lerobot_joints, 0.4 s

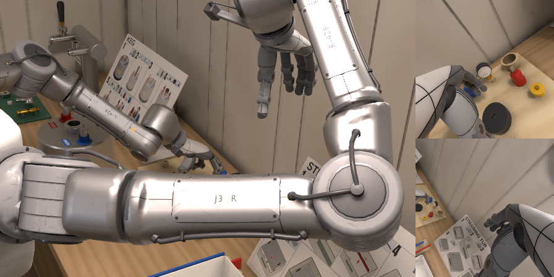R joints 62 86 -16 112 -93 99 -139, 499 -333 538, 0 0 -100, 100 0 0, 104, tips 9 -10 133, 25 112 135, 7 113 135, -11 113 131. L joints 79 26 -110 66 54 -25 67, 794 37 69, 0 0 -100, -91 41 0, 88, tips 10 1 134, 26 -103 135, 7 -103 135, -11 -44 71. Torso joints 768. Base. Camera -367 -786 980, 73 50 -48, 58 -82 3
{"right_j1.pos": 61.9, "right_j2.pos": 85.8, "right_j3.pos": -16.1, "right_j4.pos": 112.3, "right_j5.pos": -93.1, "right_j6.pos": 98.6, "right_j7.pos": -139.3, "right_grip.pos": 100, "right_thumb_x.pos": 8.8, "right_thumb_y.pos": -10.0, "right_thumb_z.pos": 133.1, "right_index_x.pos": 24.9, "right_index_y.pos": 112.2, "right_index_z.pos": 134.9, "right_middle_x.pos": 6.5, "right_middle_y.pos": 112.7, "right_middle_z.pos": 135.3, "right_ring_x.pos": -11.4, "right_ring_y.pos": 113.1, "right_ring_z.pos": 131.3, "left_j1.pos": 78.8, "left_j2.pos": 26.0, "left_j3.pos": -109.5, "left_j4.pos": 66.2, "left_j5.pos": 54.2, "left_j6.pos": -25.2, "left_j7.pos": 66.7, "left_grip.pos": 85, "left_thumb_x.pos": 10.1, "left_thumb_y.pos": 1.4, "left_thumb_z.pos": 133.8, "left_index_x.pos": 25.6, "left_index_y.pos": -102.9, "left_index_z.pos": 135.2, "left_middle_x.pos": 7.0, "left_middle_y.pos": -102.7, "left_middle_z.pos": 135.0, "left_ring_x.pos": -11.0, "left_ring_y.pos": -43.7, "left_ring_z.pos": 71.2, "t1.pos": 768.1, "forward.pos": 0.0, "left.pos": 0.0, "turn_left.pos": 0.0}

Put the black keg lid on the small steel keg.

{"right_j1.pos": 61.9, "right_j2.pos": 85.7, "right_j3.pos": -16.1, "right_j4.pos": 112.3, "right_j5.pos": -93.1, "right_j6.pos": 98.7, "right_j7.pos": -139.3, "right_grip.pos": 100, "right_thumb_x.pos": 8.8, "right_thumb_y.pos": -9.9, "right_thumb_z.pos": 133.1, "right_index_x.pos": 24.9, "right_index_y.pos": 112.2, "right_index_z.pos": 134.9, "right_middle_x.pos": 6.5, "right_middle_y.pos": 112.7, "right_middle_z.pos": 135.4, "right_ring_x.pos": -11.4, "right_ring_y.pos": 113.0, "right_ring_z.pos": 131.4, "left_j1.pos": 77.0, "left_j2.pos": 24.8, "left_j3.pos": -109.3, "left_j4.pos": 63.9, "left_j5.pos": 53.3, "left_j6.pos": -24.3, "left_j7.pos": 66.4, "left_grip.pos": 78, "left_thumb_x.pos": 11.1, "left_thumb_y.pos": -3.6, "left_thumb_z.pos": 133.8, "left_index_x.pos": 25.6, "left_index_y.pos": -96.9, "left_index_z.pos": 135.2, "left_middle_x.pos": 7.0, "left_middle_y.pos": -97.2, "left_middle_z.pos": 135.0, "left_ring_x.pos": -10.9, "left_ring_y.pos": -43.7, "left_ring_z.pos": 71.3, "t1.pos": 768.0, "forward.pos": 0.0, "left.pos": 0.0, "turn_left.pos": 0.0}
